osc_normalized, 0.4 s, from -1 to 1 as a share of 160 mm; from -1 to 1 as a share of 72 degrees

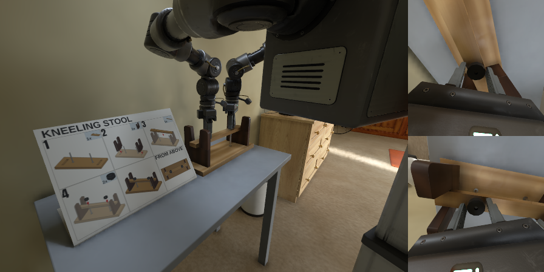R 621 -93 138, 0 0 -100, -70 71 0, 46. L 549 83 136, 0 0 -100, -98 18 0, 46. Base. Camera -156 438 393, 86 -41 -32, -43 -90 0

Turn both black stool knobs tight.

[0.003, 0.003, -0.003, 0.000, -0.001, 0.707, 0.16, -0.002, -0.001, 0.005, -0.001, 0.001, 0.707, 0.17, 0.000, 0.000, 0.000]
